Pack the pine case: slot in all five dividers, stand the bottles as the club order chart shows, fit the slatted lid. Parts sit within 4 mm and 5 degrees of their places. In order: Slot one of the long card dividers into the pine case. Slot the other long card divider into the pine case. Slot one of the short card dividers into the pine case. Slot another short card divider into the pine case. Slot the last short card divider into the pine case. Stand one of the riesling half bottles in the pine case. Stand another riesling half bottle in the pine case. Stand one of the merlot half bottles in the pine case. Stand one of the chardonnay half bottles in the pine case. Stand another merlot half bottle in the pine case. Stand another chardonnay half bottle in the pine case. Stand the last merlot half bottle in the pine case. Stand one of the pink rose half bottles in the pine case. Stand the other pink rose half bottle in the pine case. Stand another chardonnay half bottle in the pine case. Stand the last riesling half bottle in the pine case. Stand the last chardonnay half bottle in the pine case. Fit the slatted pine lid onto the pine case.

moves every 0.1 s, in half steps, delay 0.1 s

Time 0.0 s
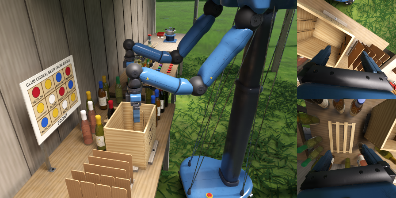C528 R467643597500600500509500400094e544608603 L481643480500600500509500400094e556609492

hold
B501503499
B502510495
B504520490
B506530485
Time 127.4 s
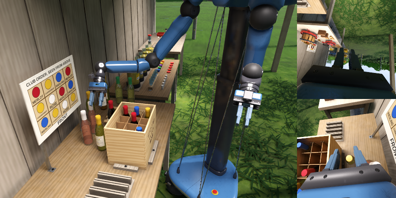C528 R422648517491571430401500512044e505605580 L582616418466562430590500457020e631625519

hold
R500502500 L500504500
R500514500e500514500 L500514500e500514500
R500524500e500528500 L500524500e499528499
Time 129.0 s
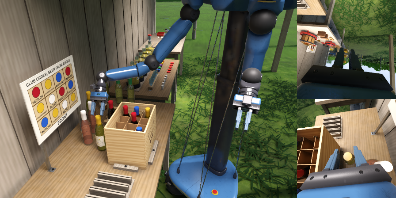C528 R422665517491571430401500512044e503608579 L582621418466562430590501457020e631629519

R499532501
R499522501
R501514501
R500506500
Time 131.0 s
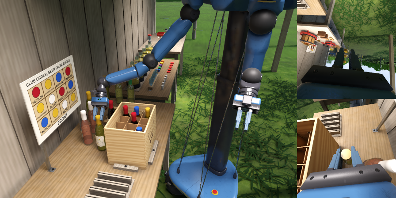C528 R423672517491571430401500512030e501606579 L582621418466562430590501457020e631629519

R497416497
R500394500
R501384501
R503388500
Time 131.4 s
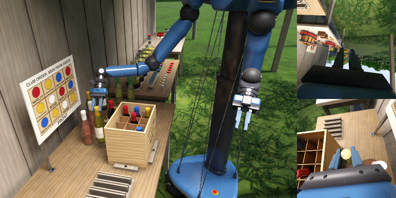C528 R422658517492572431401500512030e504609579 L582621418466562430590500457020e631629519

R500388497
R500388497
R501388496
R506388494
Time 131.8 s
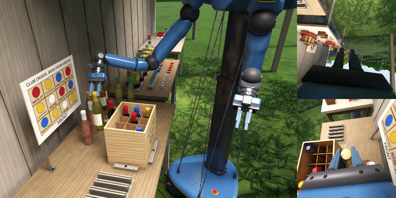C528 R423632517492572431401501512030e503608579 L582621418466562430590500457020e631629519

R510392493
R516404490
R524422482
R538440471
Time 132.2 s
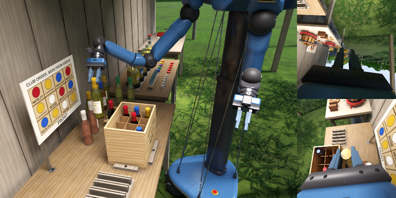C528 R425611515491572431401500512030e500604577 L582621418466562430590500457020e631629519

R561458457
R578474446
R587486440
R587492440
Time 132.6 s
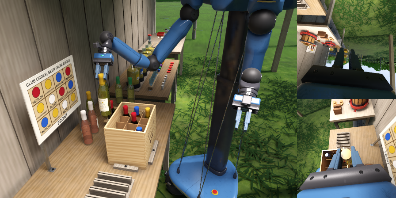C528 R439604505491571430401500512030e504607572 L582621418466562430590500457020e631629519

R584498443
R580500447
R570500454
R557500461
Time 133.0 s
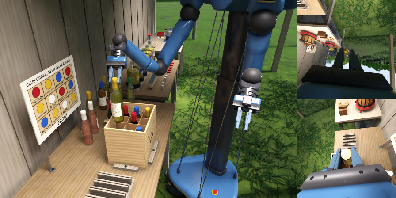C528 R458604492491571430401500512030e514612567 L582621418466562430590500457020e631629519

R543498472
R530498482
R517496492
hold
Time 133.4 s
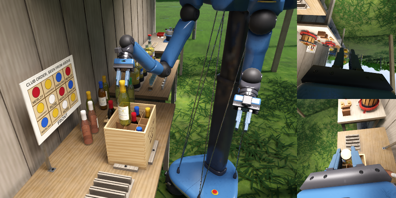C528 R466605486491571430401500512030e520615565 L582621418466562430590501457020e631629519

R501496501
R501496501
hold
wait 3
R503492503
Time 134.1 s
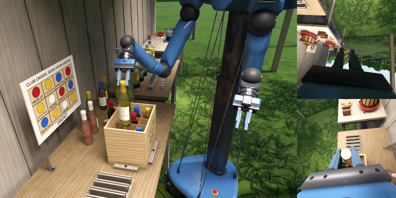C528 R466605486491571430401500512030e520615564 L582621418466562430590501457020e631629519

hold
hold
hold
R503518503
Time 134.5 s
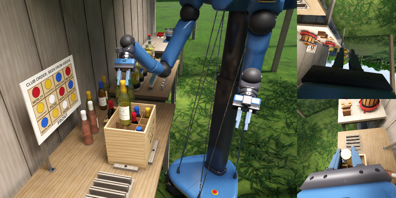C528 R466605486491571430401500512030e520615564 L582621418466562430590501457020e631629519

R503540503
R503556503
R501558504
R503554503
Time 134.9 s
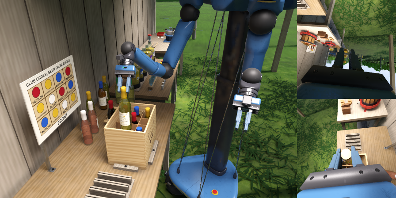C528 R467615486491571430401499512030e524618567 L582621418466562430590501457020e631629519

R503544503
R503542503
R503548503
R501562501
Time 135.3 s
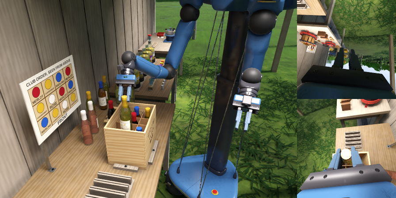C528 R467625486491571430401499512030e528621571 L582621418466562430590501457020e631629519

R503580503
R503590503
R501592504
R501588504
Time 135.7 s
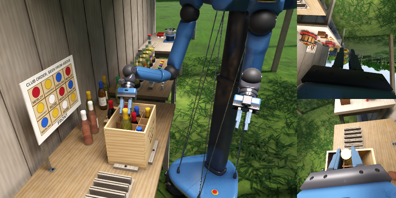C528 R466646486491570430401499512030e533623574 L582621418466562430590501457020e631629519

R503584503
R503570503
R503556503
R503540503
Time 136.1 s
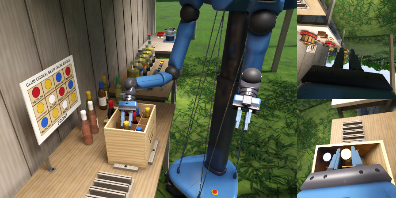C528 R467664486491571430401500512030e535624576 L582621418466562430590501457020e631629519

R503526503
R501510501
R500504500500500500510
R500500500500500500505
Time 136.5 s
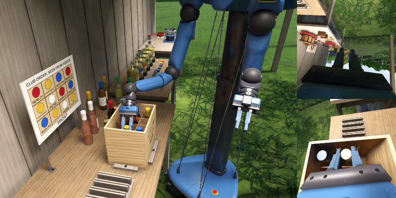C528 R467670486491571430401500512030e535624576 L582621418466562430590501457020e631629519

hold
hold
hold
hold
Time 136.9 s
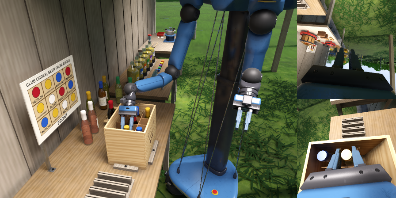C528 R467670486491571430401500512035e535624576 L583621418466562430590501457020e631629519

R501500501
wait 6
R499500501
hold
R499500499
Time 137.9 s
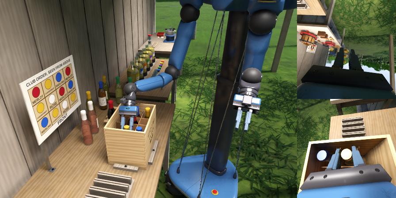C528 R467670486491571430401500512035e535624576 L583621418466562430590501457020e631629519

hold
hold
R501478501
R501458501
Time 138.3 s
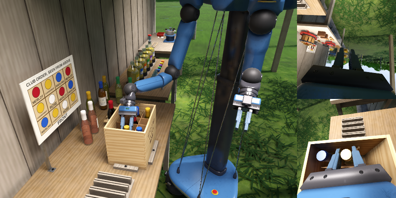C528 R466671486491571430401500512035e535624576 L583621418466562430590501457020e631629519

R501454501
R499458504500500500509
R490466521500502500500
R481474541500506500500
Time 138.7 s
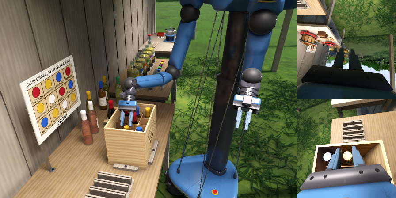C528 R466661487491571430401500512035e535624576 L583621418466562430590501457020e631629519

R473482563500508500500
R462488582500510500500
R458492592499512499500
R459496593500514500500
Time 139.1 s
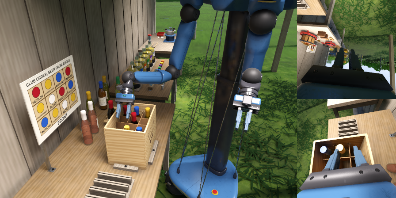C528 R460657500487571431402500518044e536626581 L583621418466562430590501457020e631629519

R459498593500514500500
R459502593500512500500
R459504593500512500500
R459504593500514500500
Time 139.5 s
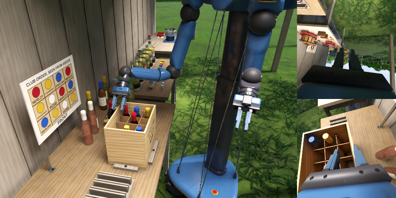C528 R451657521480571432404500528044e537627587 L583621418466562430590501457020e631629519

R459506593503514500500
R459506593503512500500
R461506589500512500500
R464508583500512500500
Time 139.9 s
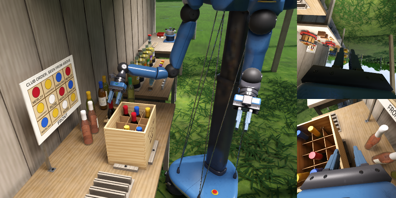C528 R442658542474571435407500537044e536626592 L583621418466562430590501457020e631629519

R467508572500512500500
R474506559500510500500
R481504544501506501500
R487502530501504501500
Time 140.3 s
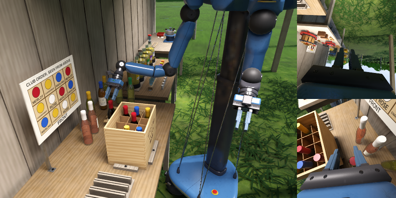C528 R434659558468571437411500545044e533626595 L583621418466562430590501457020e631629519

R493502515
R497502506
hold
hold
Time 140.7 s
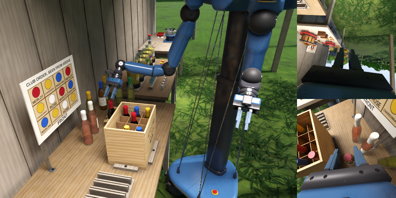C528 R432660562467571438412500547044e532625596 L583621418466562430590501457020e631629519

hold
R503516500
R506536500
R503544500
R501542501
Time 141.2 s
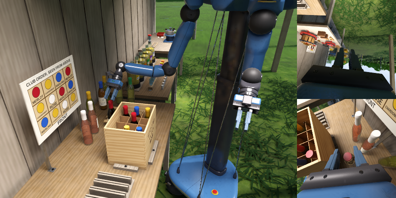C528 R433664562467571438412500547044e532626596 L583621418466562430590501457020e631629519

R500532500
R500524500
R500512500
R500504500
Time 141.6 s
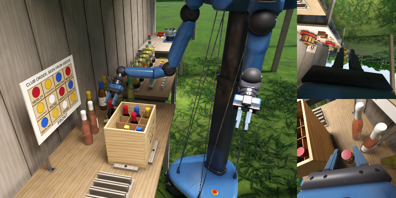C528 R433672562467571438412500547044e532625596 L583621418466562430590501457020e631629519

hold
R500500500501502499473
hold
R501500501500500500500
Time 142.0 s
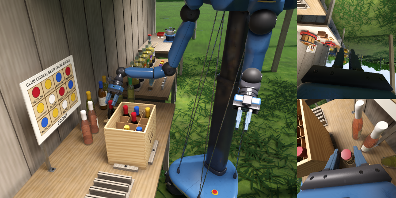C528 R433672562467571438412500547044e532625596 L583621418466562430590501457020e631629519

hold
R500500500
hold
hold
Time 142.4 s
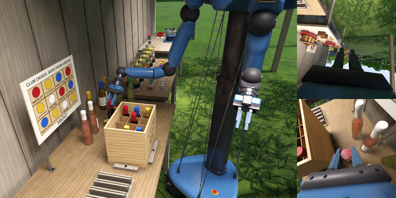C528 R433672563467571438412500547030e532626596 L583621418466562430590501457020e631629519

hold
R501474499
R501446499
R497412500499498501500
R500388500
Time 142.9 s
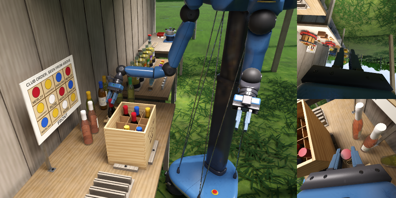C528 R433668562468572439412501547030e533626596 L582621418466562430590500457020e631630519

R500380497
R501382493499498504500
R502382487
R503384483
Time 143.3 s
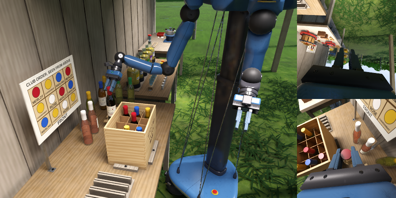C528 R433644562469572438411501546030e529624596 L582621418466562430590501457020e631629519

R503386475
R506390466497498503500
R510398451
R515408432500498503500
